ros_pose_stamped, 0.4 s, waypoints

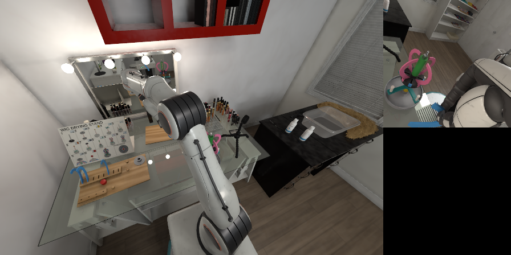R 558 65 379, -3 -9 -100, -77 -63 8, 0, tips 22 56 176, 24 76 178, 9 64 89, -15 61 79, -31 60 72. Base. Camera 20 129 873, 68 -25 -69, -34 -94 0
pose: {position: {x: 0.5582, y: 0.0646, z: 0.3787}, orientation: {x: 0.903, y: -0.427, z: 0.005, w: 0.048}}
gripper: {position: 0.0000}
thumb: {thumb_x: 0.0219, thumb_y: 0.0563, thumb_z: 0.1757}
index: {index_x: 0.0235, index_y: 0.0756, index_z: 0.1779}
middle: {middle_x: 0.0093, middle_y: 0.0639, middle_z: 0.0889}
ring: {ring_x: -0.0147, ring_y: 0.0606, ring_z: 0.0792}
little: {little_x: -0.0314, little_y: 0.0600, little_z: 0.0724}
base: {forward: 0.0000, left: 0.0000, turn_left: 0.000}

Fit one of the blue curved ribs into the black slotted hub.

pose: {position: {x: 0.5412, y: -0.0092, z: 0.3605}, orientation: {x: 0.692, y: -0.721, z: -0.011, w: 0.031}}
thumb: {thumb_x: 0.0266, thumb_y: 0.0842, thumb_z: 0.1638}
index: {index_x: 0.0287, index_y: 0.0469, index_z: 0.1648}
middle: {middle_x: 0.0093, middle_y: 0.0638, middle_z: 0.0886}
ring: {ring_x: -0.0142, ring_y: 0.0603, ring_z: 0.0792}
little: {little_x: -0.0308, little_y: 0.0599, little_z: 0.0725}
base: {forward: 0.0001, left: 0.0001, turn_left: 0.000}
